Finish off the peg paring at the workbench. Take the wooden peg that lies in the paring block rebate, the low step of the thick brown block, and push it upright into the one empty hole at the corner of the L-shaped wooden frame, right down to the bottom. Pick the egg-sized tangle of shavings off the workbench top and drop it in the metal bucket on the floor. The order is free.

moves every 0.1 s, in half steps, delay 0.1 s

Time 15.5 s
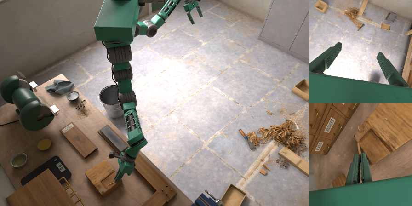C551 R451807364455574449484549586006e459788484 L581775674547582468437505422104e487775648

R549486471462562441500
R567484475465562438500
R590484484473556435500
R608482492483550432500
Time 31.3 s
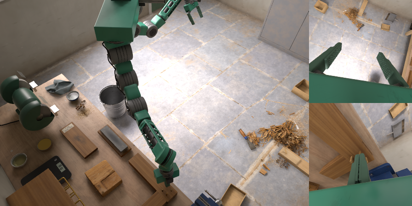C551 R515812363505599486593500536000e475771458 L581775673547582467437505422104e487775648

hold
hold
R489570527
hold
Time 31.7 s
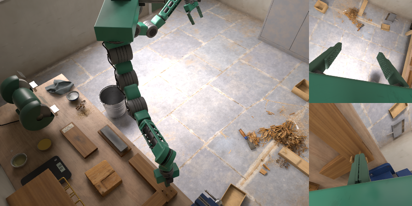C551 R515812363505599486593500536000e475771458 L581775673547582467437505422104e487775648

hold
hold
hold
hold
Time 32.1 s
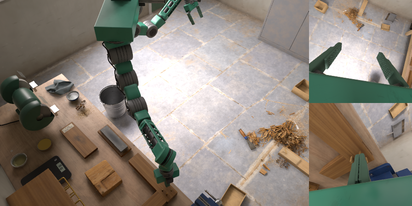C551 R515812363505599486593500536000e475771458 L581775673547582467437505422104e487775648

hold
R489572527
hold
R489570527
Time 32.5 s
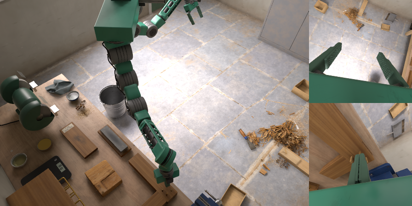C551 R515812363505599486593500536000e475771458 L581775673547582467437505422104e487775648

hold
hold
hold
hold
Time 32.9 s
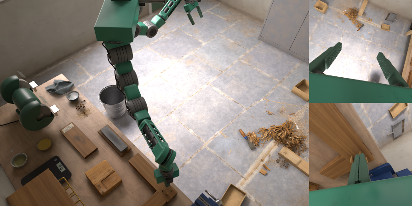C551 R515812363505599486593500536000e475771458 L581775673547582467437505422104e487775648

hold
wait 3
R489570527
hold
hold
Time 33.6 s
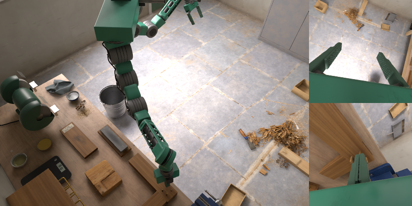C551 R515812363505599486593500536000e475771458 L581775673547582467437505422104e487775648

hold
hold
hold
R489572527
hold
R489570527
hold
hold
hold
hold
hold
hold
hold
R489570527
hold
hold
hold
hold
hold
R489572527
hold
R489570527
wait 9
R489570527
hold
hold
hold
hold
hold
hold
R489570527
hold
hold
hold
hold
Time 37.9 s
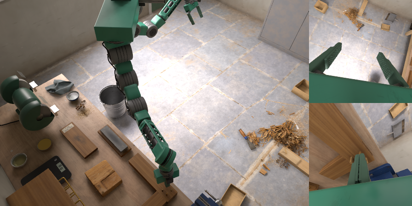C551 R515813363505599486593500536000e475771458 L581775673547582467437505422104e487775648

hold
hold
R489570527
hold
hold
hold
hold
hold
hold
R489570527
hold
hold
hold
hold
hold
hold
hold
R489570527
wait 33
R489554527
R489534529
R491504529508496505500
R499478526503490506500
